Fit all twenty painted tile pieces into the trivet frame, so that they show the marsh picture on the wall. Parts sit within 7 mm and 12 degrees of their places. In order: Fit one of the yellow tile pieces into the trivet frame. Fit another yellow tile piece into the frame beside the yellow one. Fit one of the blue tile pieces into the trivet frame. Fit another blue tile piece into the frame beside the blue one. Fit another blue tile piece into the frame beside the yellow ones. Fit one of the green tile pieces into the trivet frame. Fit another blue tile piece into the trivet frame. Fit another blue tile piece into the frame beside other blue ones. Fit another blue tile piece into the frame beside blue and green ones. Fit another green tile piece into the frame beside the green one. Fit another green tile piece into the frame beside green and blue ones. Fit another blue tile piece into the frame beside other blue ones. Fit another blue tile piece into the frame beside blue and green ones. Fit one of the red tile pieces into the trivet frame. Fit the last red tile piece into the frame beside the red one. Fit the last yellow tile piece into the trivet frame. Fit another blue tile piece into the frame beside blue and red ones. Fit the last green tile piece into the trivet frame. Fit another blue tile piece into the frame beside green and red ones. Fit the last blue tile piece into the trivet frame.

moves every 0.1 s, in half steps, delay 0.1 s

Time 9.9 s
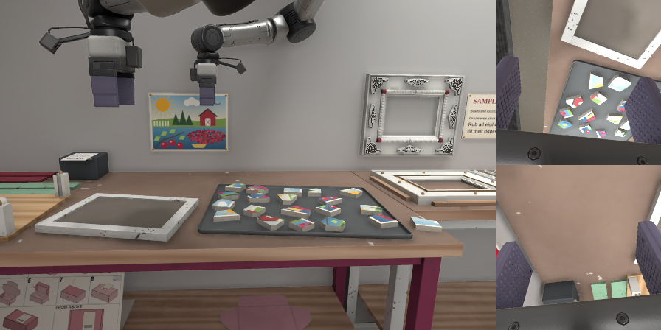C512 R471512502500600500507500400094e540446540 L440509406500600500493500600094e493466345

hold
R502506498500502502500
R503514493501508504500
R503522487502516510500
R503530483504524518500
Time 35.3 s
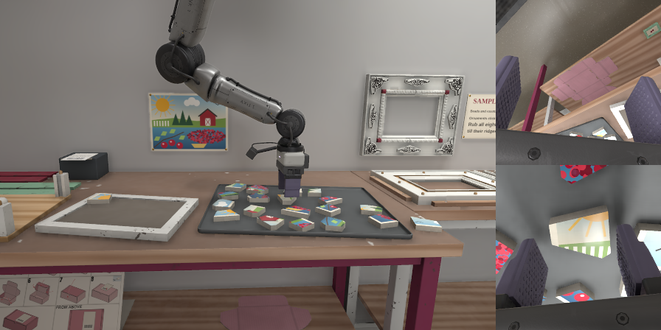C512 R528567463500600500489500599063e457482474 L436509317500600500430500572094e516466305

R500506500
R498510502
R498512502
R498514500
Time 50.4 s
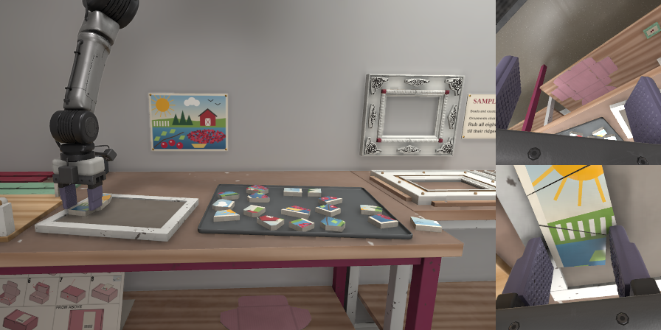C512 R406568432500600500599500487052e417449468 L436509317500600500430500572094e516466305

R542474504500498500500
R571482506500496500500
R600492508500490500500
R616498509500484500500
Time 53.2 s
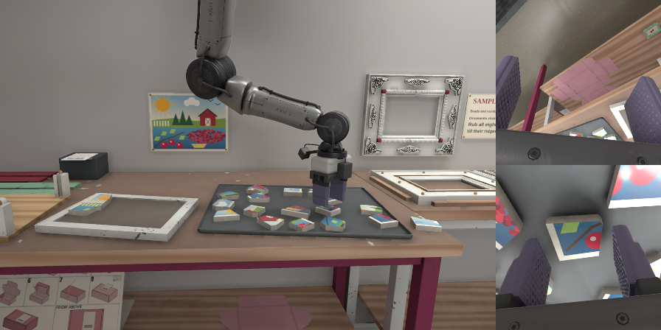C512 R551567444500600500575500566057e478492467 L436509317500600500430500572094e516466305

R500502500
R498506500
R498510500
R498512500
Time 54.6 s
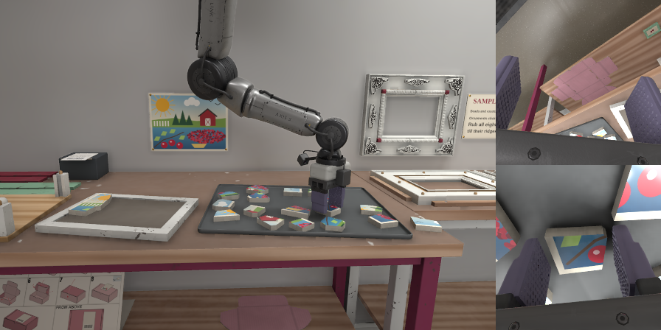C512 R550571444500600500575500566057e479492466 L436509317500600500430500572094e516466305

hold
hold
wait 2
R500488500
R496472499
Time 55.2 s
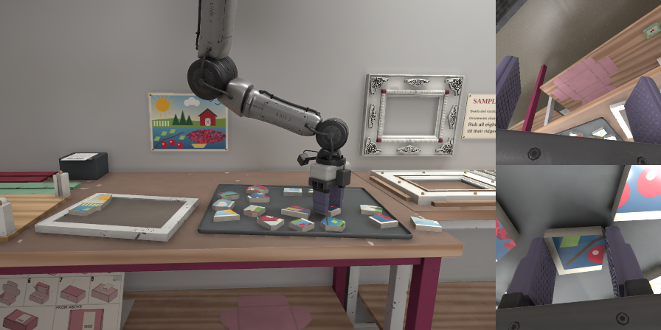C512 R550571444500600500575500566046e479492466 L436509317500600500430500572094e516466305

R481460498500502500500e471492508
R458456494500506500500e453486512
R427468490500510500500e434476518
R401484487500514500500e420466518
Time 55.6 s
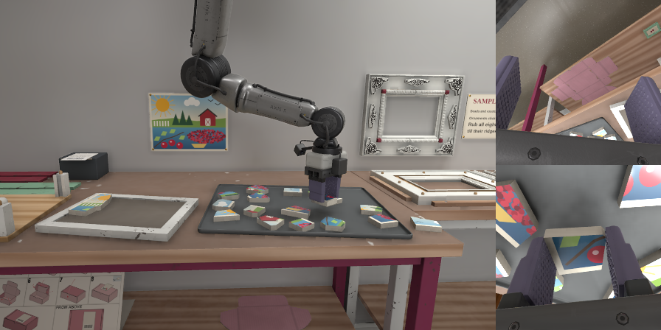C512 R546564443500600500577500564046e473490468 L436509317500600500430500572094e516466305

R384496483498516500500e414460518
R378500482500520500500e416454517
R378500484500520500500e420452516
R380500482500520502500e425448513
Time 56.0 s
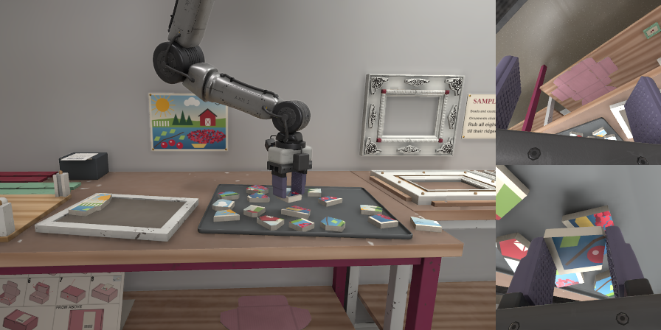C512 R522561440500600500584499554046e454482472 L436509317500600500430500572094e516466305

R378500482500520502500e431446512
R378500484500520500500e437444513
R378500484500520500500e443446512
R380500484498520500500e449448508
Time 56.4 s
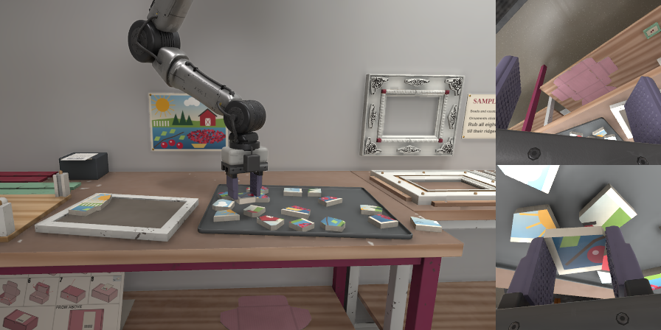C512 R495561436500600501591500541046e439470474 L436509317500600500430500572094e516466305

R380500482498520500500e454448505
R378500484500520500500e460452502
R378500482500522500500e463456499
R380500482500522500500e467460497
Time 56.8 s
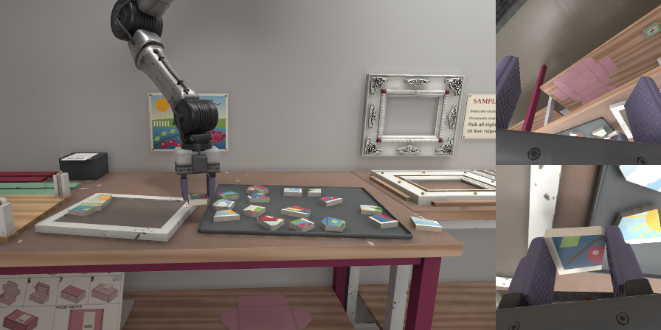C512 R469561432500600500596500526046e429459476 L436509317500600500430500572094e516466305

R380500484500520502500e470464492
R378500484500520502500
R378500484500520500500
R380500484500520500500
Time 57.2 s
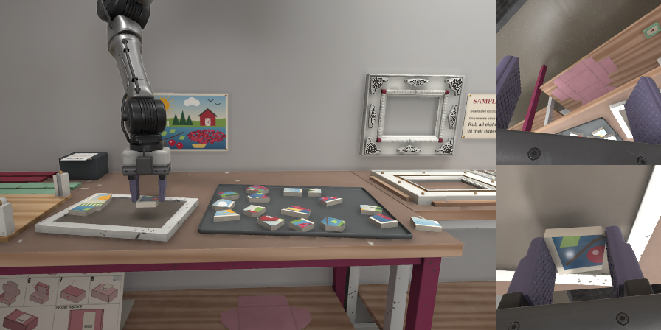C512 R442561428500600500599500510046e422451474 L436509317500600500430500572094e516466305

R382500483500520500500
R391500484500520500500
R405502485500518500500
R426506489500516500500
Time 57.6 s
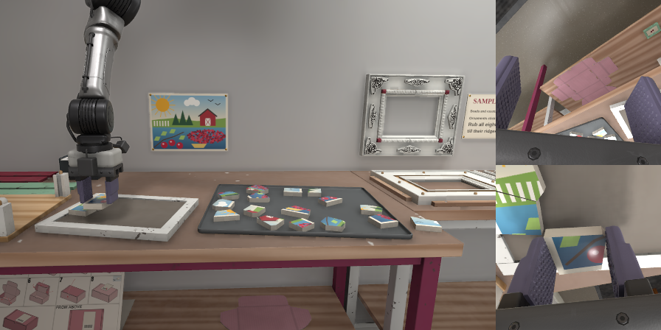C512 R417562424500600500600500495046e418447470 L436509317500600500430500572094e516466305

R454512493500512500500
R475516497500506502500
R490512500
hold
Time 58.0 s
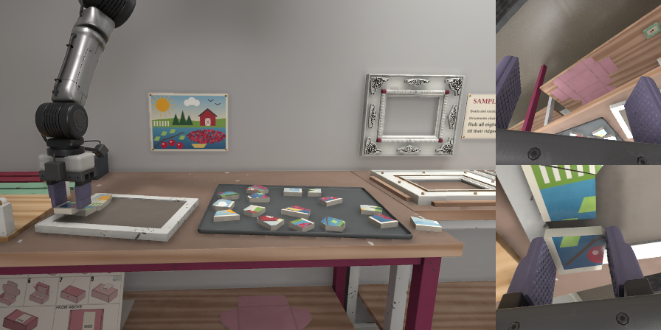C512 R405564422500600500599500486046e416449465 L436509317500600500430500572094e516466305

R500500500500500500500
R502500500
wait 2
R500506500
R500510500
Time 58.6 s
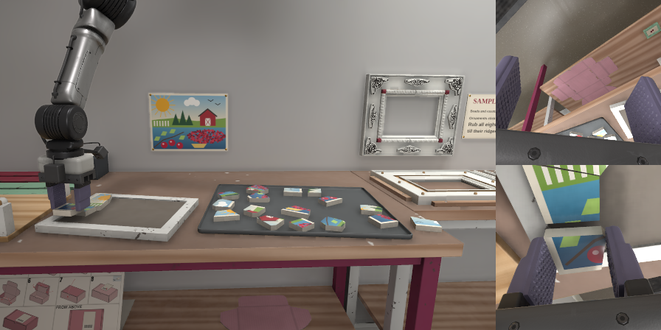C512 R405565422500600500599500486046e417450465 L436509317500600500430500572094e516466305

R500512500
R498512500
R500512500
R500510500
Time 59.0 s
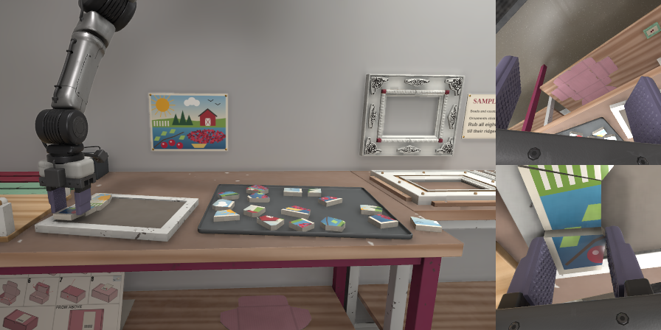C512 R405567422500600500599500486046e417451464 L436509317500600500430500572094e516466305

R500506500
hold
hold
R500500500500500500505
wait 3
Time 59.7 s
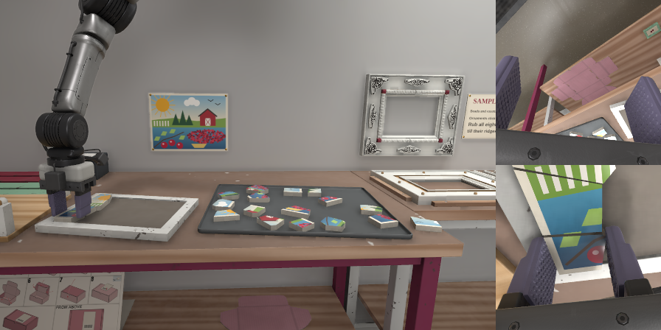C512 R405569422500600500599500486046e417452463 L436509317500600500430500572094e516466305

hold
hold
hold
hold
R504486501
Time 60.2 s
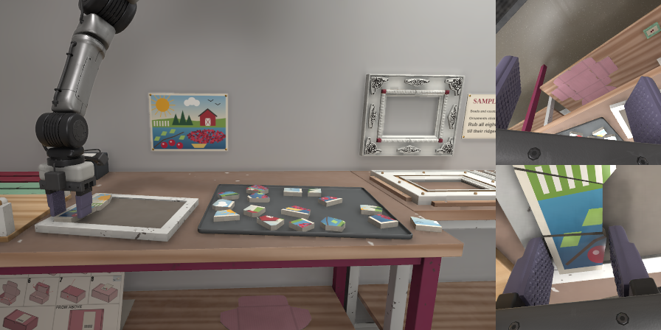C512 R405569422500600500599500486051e417452463 L436509317500600500430500572094e516466305

R513472502500500500514
R534470505500498500500
R562478506500494500500e501482524
R591490508500486498500
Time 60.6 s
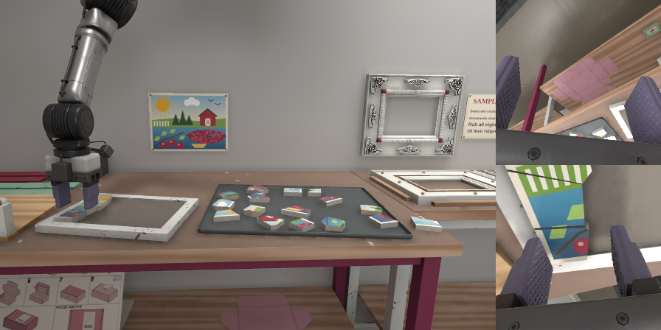C512 R410563423499600500599501487059e417449467 L436509317500600500430500572094e516466305

R608496511500478498500
R619500512500474500500
R621500512500472500500
R620500510500470500500
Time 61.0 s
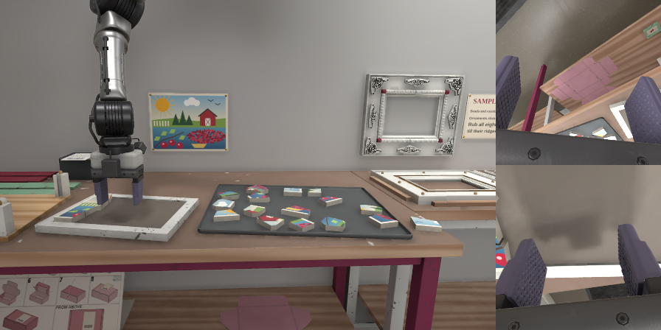C512 R434562426500600500600500504065e420450472 L436509317500600500430500572094e516466305

R621500512500468500500
R621502512500468500500
R621502512500470498500e525540493
R617500511500470498500
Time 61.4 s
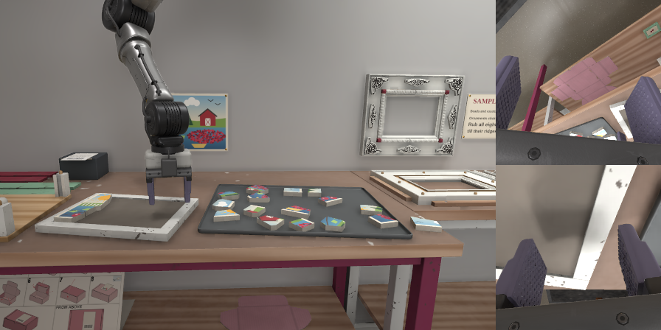C512 R461562428500600500596500527065e425456474 L436509317500600500430500572094e516466305

R610500510500470500500
R596508509500472500500
R575514507500476500500
R544520503500484500500
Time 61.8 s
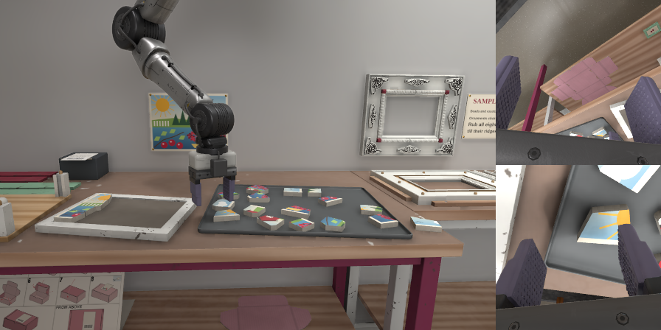C512 R483564431500600500588500548065e432466471 L436509317500600500430500572094e516466305

R521524502502490500500
R506516501
hold
hold
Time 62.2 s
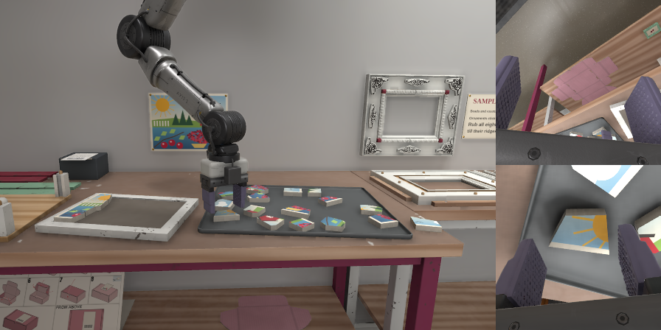C512 R488567431500600500585500553065e436471469 L436509317500600500430500572094e516466305

R498500500
hold
R498504500
R498508500
R498512500
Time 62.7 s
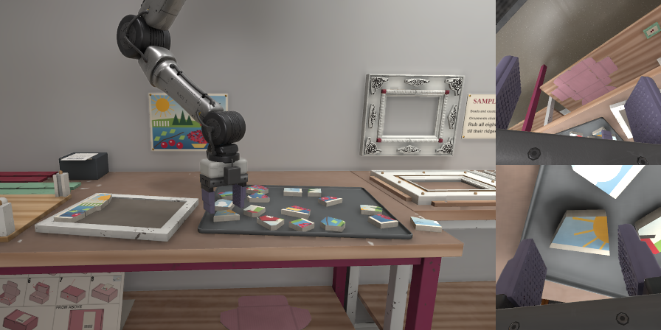C512 R487568431500600501585500553065e436471469 L436509317500600500430500572094e516466305

R498512502
R498512502
R500512500
R500510498
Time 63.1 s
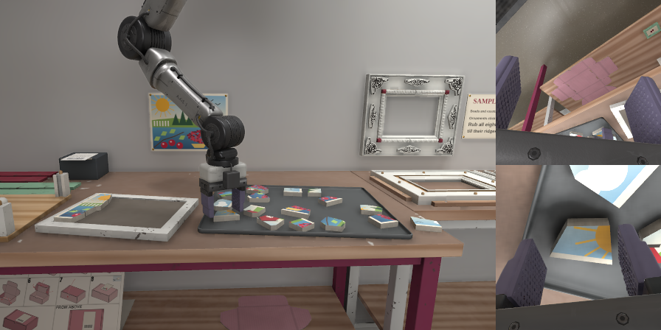C512 R487570432500600501585500553065e436472469 L436509317500600500430500572094e516466305

hold
hold
R500500500500500500488
hold
hold
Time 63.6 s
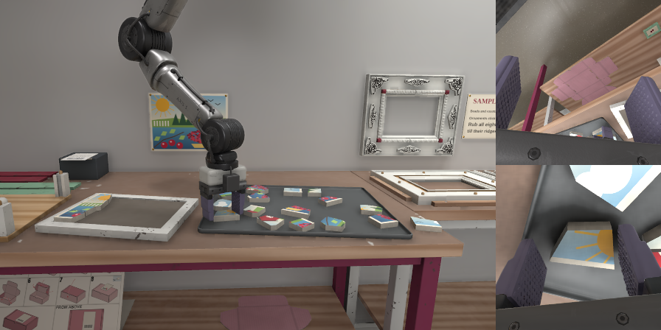C512 R487571431500600500585500553065e437472468 L436509317500600500430500572094e516466305

hold
hold
hold
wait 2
R500496500
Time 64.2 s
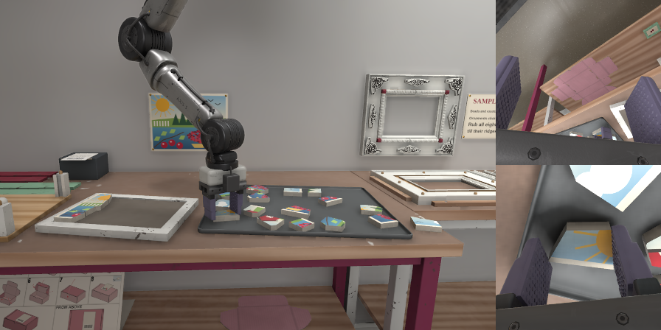C512 R487571431500600500585500553055e437472468 L436509317500600500430500572094e516466305

R500492500
R500486500500506500500
R498482500500514500500e495490507
R498480502500528500500e497488515
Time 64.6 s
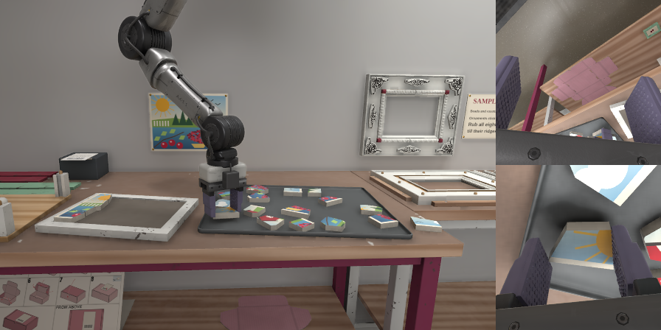C512 R487569431500600500586500550055e436472469 L436509317500600500430500572094e516466305

R495478503500540500500e501486524
R487474507500552500500e501480533
R479474508500558500500e499476535
R471480510500560500500e499474533
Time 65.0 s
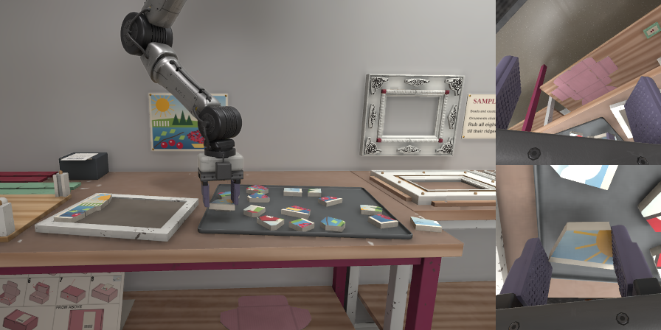C512 R485564432500600500598500519055e436468474 L436509317500600500430500572094e516466305

R464486513500560500500e496472531
R456492515498560500500
R451496518498560500500
R449498519500560500500
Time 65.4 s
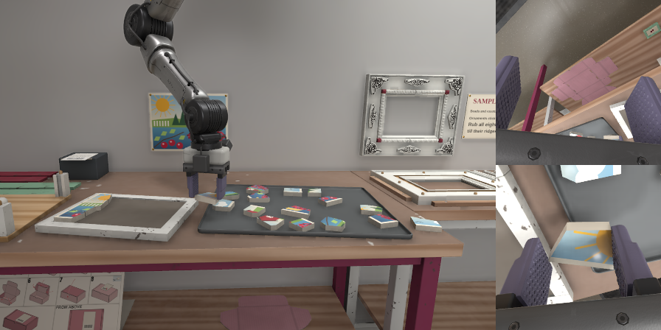C512 R476561435500600500596500474055e436462481 L436509317500600500430500572094e516466305

R447500519500560500500
R446500517500560500500
R447500519500560500500
R447500519500560500500
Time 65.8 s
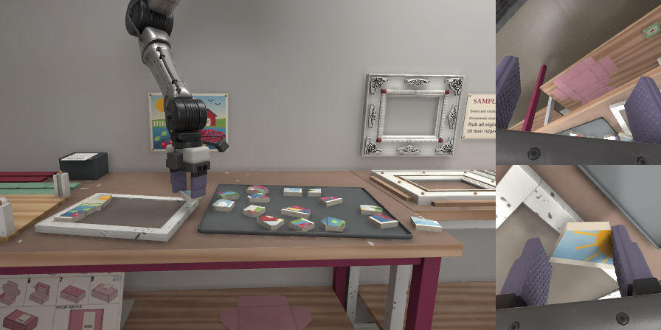C512 R465561439500600500575500433055e435456486 L436509317500600500430500572094e516466305

R449500519500560500500
R447500519500560500500e492478510
R447500519500560500500e491478508
R444500517500560502500e493480507
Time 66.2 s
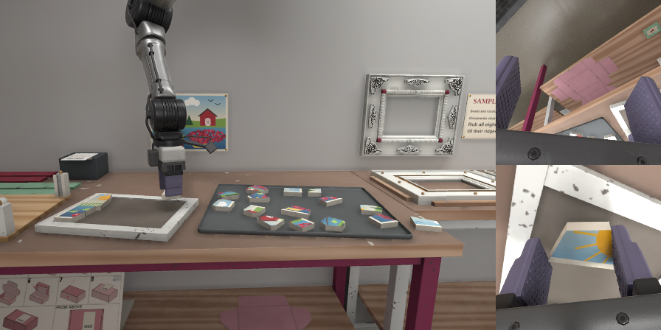C512 R453561443500600500537500407055e434451489 L436509317500600500430500572094e516466305

R449500519500560500500
R449500519500560500500
R447498521500560500500
R449500519500560500500
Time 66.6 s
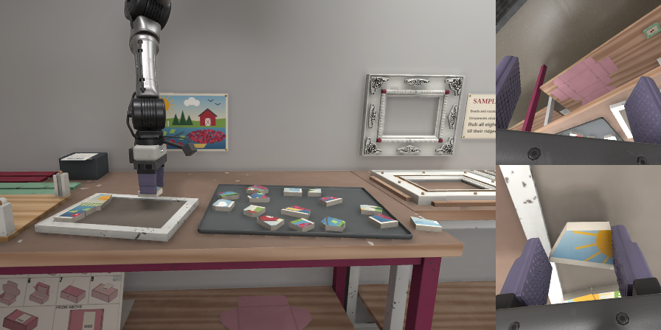C512 R441561447500600500491500400055e433447491 L436509317500600500430500572094e516466305

R450500516500560500500
R454500515500560500500
R457500517500560500500
R462502514500560500500
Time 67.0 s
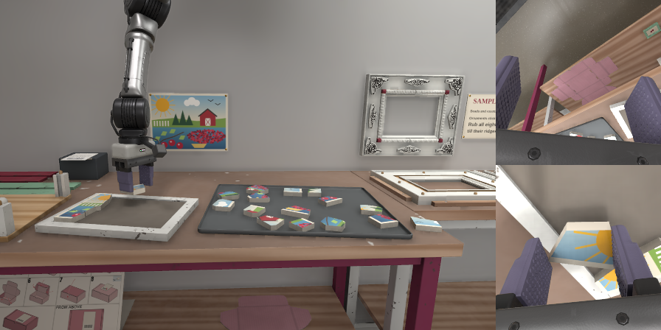C512 R431561451500600500448500415055e432445492 L436509317500600500430500572094e516466305

R466502511500560500500
R471504510500560500500
R475506509500558502500
R483508506500554502500e502508498
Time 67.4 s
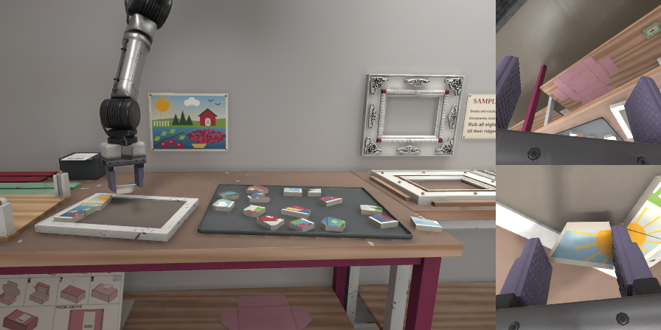C512 R423562453500600500415500447055e433445493 L436509317500600500430500572094e516466305

R489510504500546500500
R492510502500532500500
R498510502500520500500
hold
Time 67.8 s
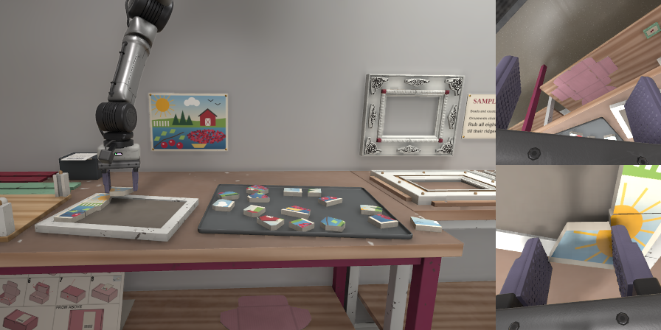C512 R421564454500600500403500475055e434447493 L436509317500600500430500572094e516466305

hold
hold
R500504500
R500508500
R500508498
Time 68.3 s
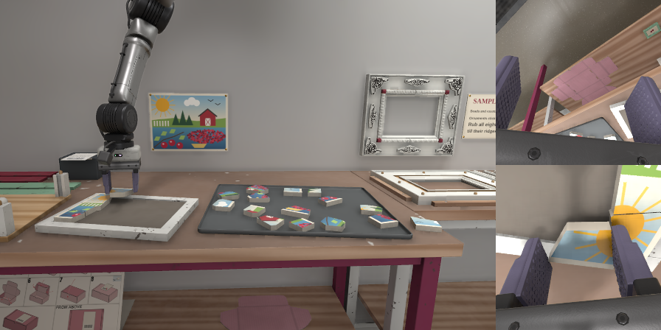C512 R421565454500600500403500477055e435448493 L436509317500600500430500572094e516466305

R498508498
R498508498
R500508498
hold
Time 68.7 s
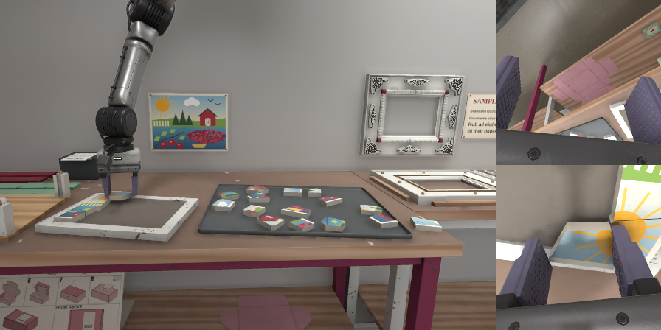C512 R421567454500600500403500477055e435450492 L436509317500600500430500572094e516466305

R500502500
hold
hold
R500500500500502500505
hold
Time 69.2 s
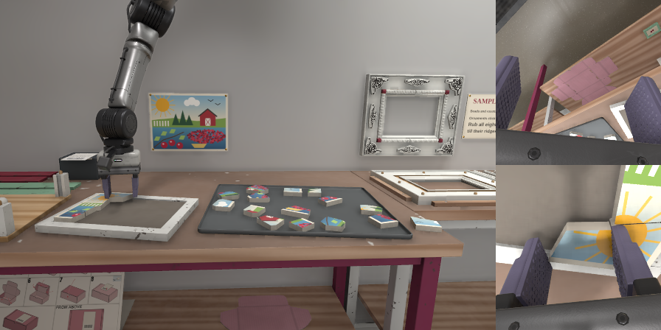C512 R421568454500600500403500477055e435450492 L436509317500600500430500572094e516466305

hold
hold
hold
hold
R506486501
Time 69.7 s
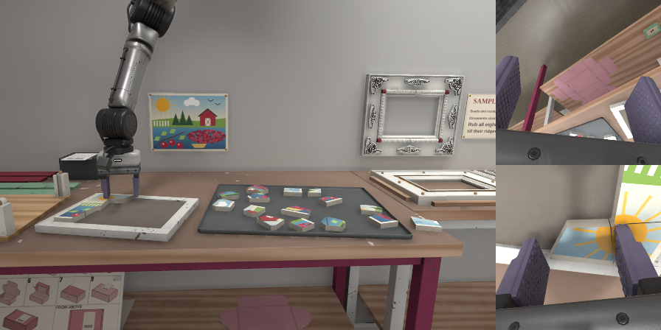C512 R421568454500600500403500478060e435450492 L436509317500600500430500572094e516466305

R516472499500498500500
R540474498500492500503
R570482494500484500500
R600492492500472498500e541510528
